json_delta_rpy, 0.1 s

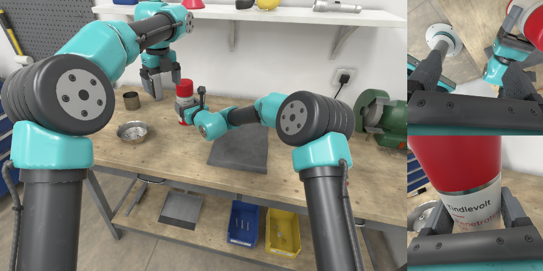R 822 82 165, 84 55 -1, 55 -84 -1, 69. L 705 142 309, 0 -1 -100, 64 -77 1, 94. Camera 56 1 613, 78 1 -62, 1 -100 0

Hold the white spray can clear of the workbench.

{"right": {"position": {"x": -18.7, "y": 8.5, "z": 0.5}, "rotation": {"roll": 0.0, "pitch": -0.2, "yaw": 1.5}, "grip": 0.63}, "left": {"position": {"x": 8.7, "y": -4.8, "z": -1.3}}}
